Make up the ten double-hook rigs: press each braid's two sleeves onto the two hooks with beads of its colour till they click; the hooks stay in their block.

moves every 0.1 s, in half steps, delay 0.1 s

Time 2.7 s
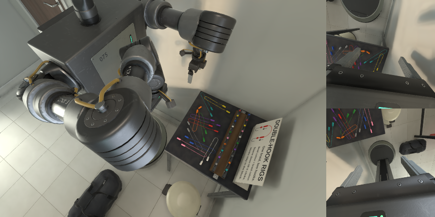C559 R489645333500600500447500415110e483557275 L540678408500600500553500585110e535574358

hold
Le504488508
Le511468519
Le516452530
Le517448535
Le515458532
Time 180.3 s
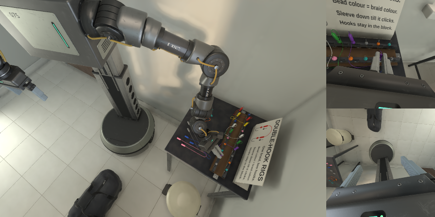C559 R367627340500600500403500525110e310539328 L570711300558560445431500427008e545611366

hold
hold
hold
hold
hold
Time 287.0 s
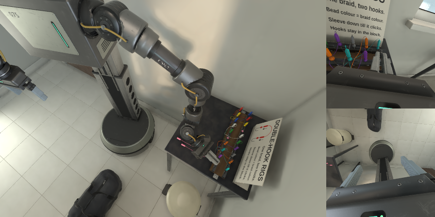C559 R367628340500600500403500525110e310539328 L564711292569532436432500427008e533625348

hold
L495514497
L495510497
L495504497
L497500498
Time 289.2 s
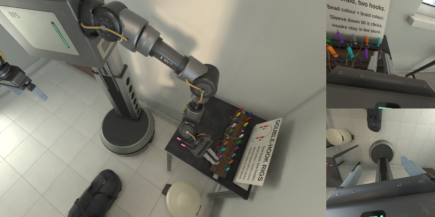C559 R367628340500600500403500525110e310539328 L561710294567543439433500426018e537617349

L468476527527496532500
L464478529527494532500
L462478532528494533500
L461480534527494535500
L460482536527494535500
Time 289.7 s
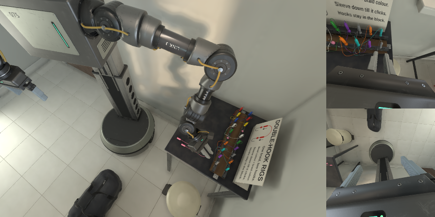C559 R367628340500600500403500525110e310539328 L553704300555570454436499423018e545596351

L457486539528494533500
L455488540528494533500
L451492542526494534500
L448496542526494534500
L447498544526494534500
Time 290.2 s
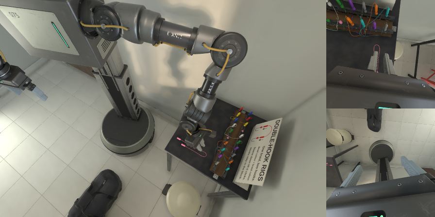C559 R367628340500600500403500525110e310539328 L543701309534590473440499420018e547584353

L447502544526494534500
L445504543525492535500
L446508541525492535500
L447512540525494535500
L451516537525496535500
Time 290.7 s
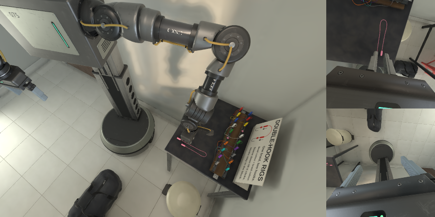C559 R367628340500600500403500525110e310539328 L530701319508599494444499417018e548581353

L454518534523494537500
L461516530522494536500
L467518524521494533500
L476518518516496527500
L482520512511498519500
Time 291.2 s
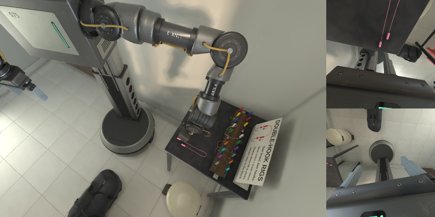C559 R367628340500600500403500525110e310539328 L520705327479597512448499414018e547586352

L489518509507498512500
hold
hold
hold
hold
hold
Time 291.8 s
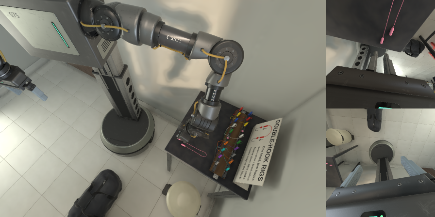C559 R367628340500600500403500525110e310539328 L517708329469594517450499414018e546590350

L500516500
L500532500500502500500
L502548501
L501552498
L500554500501502498500
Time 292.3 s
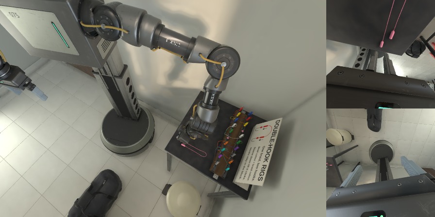C559 R367628340500600500403500525110e310539328 L518715329469594517449499414018e545594349

L500550500
L500540500
L500532500
L499520502
L499512502
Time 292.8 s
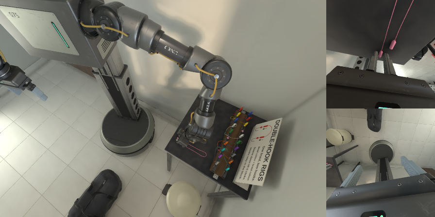C559 R367628340500600500403500525110e310539328 L517725329470594518448500414018e542604347

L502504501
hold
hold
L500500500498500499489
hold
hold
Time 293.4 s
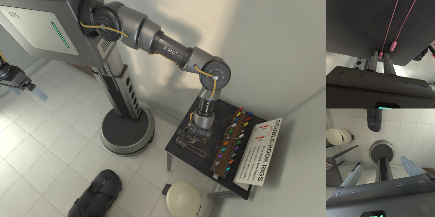C559 R367628340500600500403500525110e310539328 L517726329471594518448500414017e541605347

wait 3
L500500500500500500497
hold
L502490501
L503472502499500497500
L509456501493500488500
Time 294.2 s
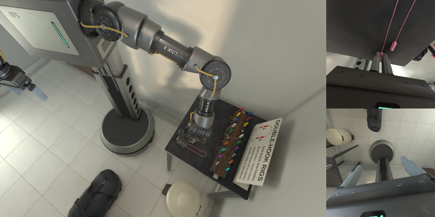C559 R367628340500600500403500525110e310539328 L518726329471594517448500414008e541605347

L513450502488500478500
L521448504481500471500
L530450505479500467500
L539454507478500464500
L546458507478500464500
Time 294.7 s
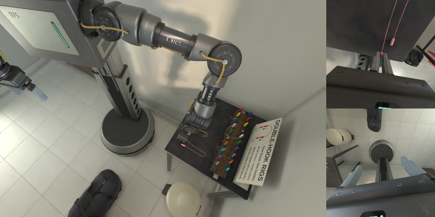C559 R367628340500600500403500525110e310539328 L522714330488599507448500414008e546591351

L554462505478500464500
L559466505478500464500
L562472505478500464500
L567476508478500464500
L570480506478500464500
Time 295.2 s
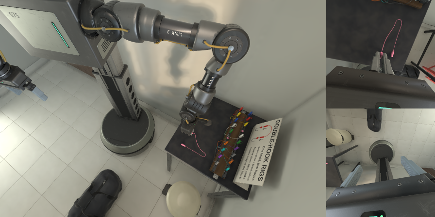C559 R367628340500600500403500525110e310539328 L535705331518598489448500414008e548581354

L574484504477500463500
L575488502477500463500
L577490503477502463500
L578494501477502463500
L577496500477500463500
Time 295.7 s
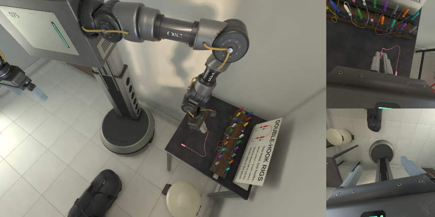C559 R367628340500600500403500525110e310539328 L553701332546584471448500415008e548581356

L576500498477500463500
L575502495478500464500
L572506490478500464500e487584506
L568510488477500463500e481596504
L562512483477502463500
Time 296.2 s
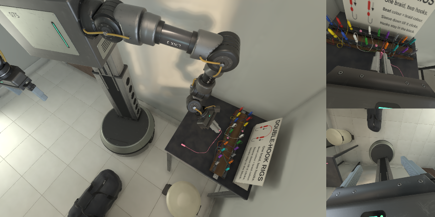C559 R367628340500600500403500525110e310539328 L571701331568560458448500415008e547594357

L555512486480502465500
L547512483483502472500
L538514482489500483500
L527510484494500491500
L514506490
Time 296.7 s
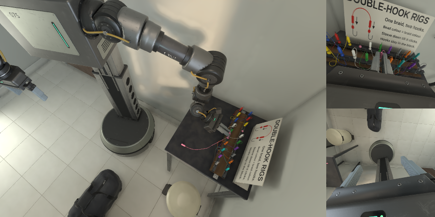C559 R367627340500600500403500525110e310539328 L584704328579535451447500415008e542613359

hold
hold
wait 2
L500502500
L498506499
L497510501
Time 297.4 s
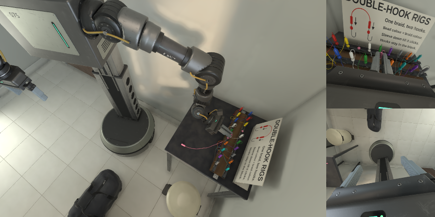C559 R367628340500600500403500525110e310539328 L586705326580534450447500415008e542615359

L496514499
L497514501
L500512500
L500512500
L500512500
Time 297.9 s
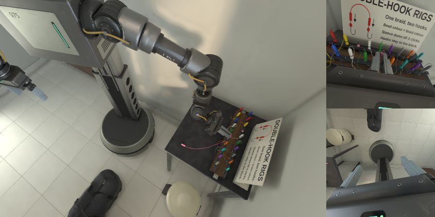C559 R367628340500600500403500525110e310539328 L586708326580534450447500415008e540617359

L499514502
L499514502
L498518499
L498520499
L497522498
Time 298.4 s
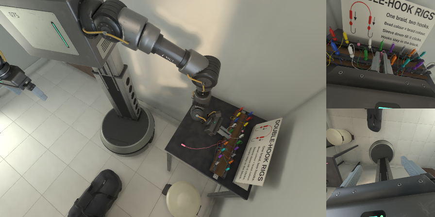C559 R367628340500600500403500525110e310539328 L586710327580533450447500415008e539620360

L498518499
L496520499
hold
L497514498
L497510498
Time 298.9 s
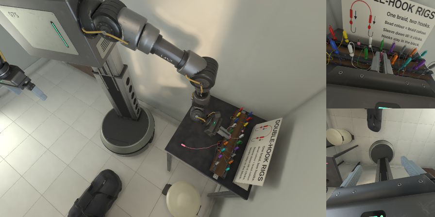C559 R366628340500600500403500525110e310539328 L586711327581531450448500415008e538622360

L497504498
L497502498
hold
L498502499
hold
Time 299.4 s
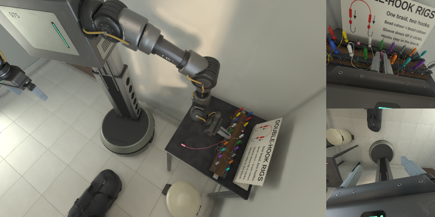C559 R367628340500600500403500525110e310539328 L586711326580533450447500415008e539620360

hold
L497502501502500501510
hold
hold
hold
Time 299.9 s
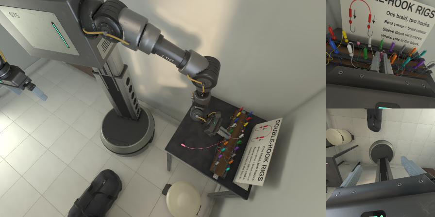C559 R367627340500600500403500525110e310539328 L585711326580533450447500415014e539620360

L499498502501500503500
L491494506504500508500
L484488509507500514500
L478484512513500523500
L474482514519500529500
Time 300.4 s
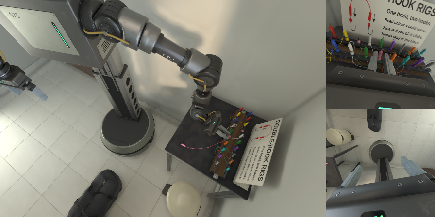C559 R367627340500600500403500525110e310539328 L584710327579538451447500415018e541616360

L470480513521500533500
L466480511522500536500
L462478511522500539500
L458478508524500540500
L455480506524500540500
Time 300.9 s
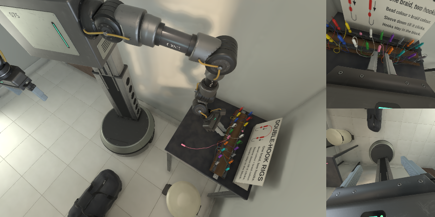C559 R367628340500600500403500525110e310539328 L577706330564565460448500415018e547594357

L453482502524500540500
L450484500525500538500
L446486495523500537500
L441488495523498537500
L439490491522498539500
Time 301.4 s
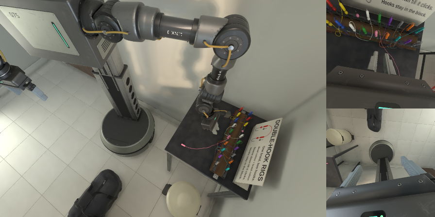C559 R367628340500600500403500525110e310539328 L565702331540588475448500415018e548576356

L437492490524500540500
L435496486524500540500
L432500484523500537500
L431502481523500537500
L432506479523500537500
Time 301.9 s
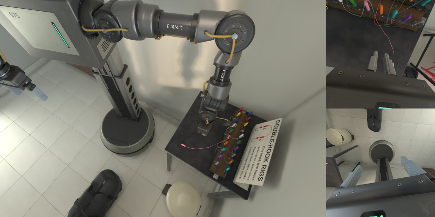C559 R367628340500600500403500525110e310539328 L550700328510599493448499414018e548573355

L434508480522498539500
L432512479522498539500
L438512481523500537500
L444516480523500537500
L450516481522500536500
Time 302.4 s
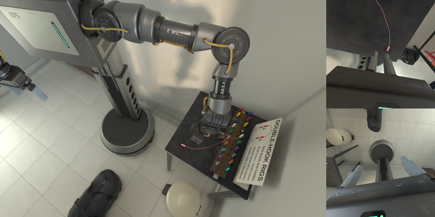C559 R367628340500600500403500525110e310539328 L534702323479597512449500414018e547584352

L459518485520500535500
L467518488518500531500
L475520491513500523500
L482518495508500513500
L491510499504500505500
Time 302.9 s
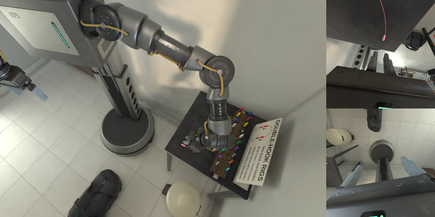C559 R367628340500600500403500525110e310539328 L524707320454585526449499414018e541603344

hold
hold
hold
hold
L500516500
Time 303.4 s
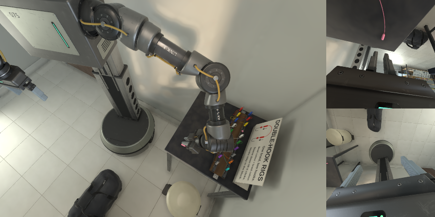C559 R367628340500600500403500525110e310539328 L523708319452583528449500414018e539606342

L502532501
L500548500
L503552499
L500554500499500497500
L501550498
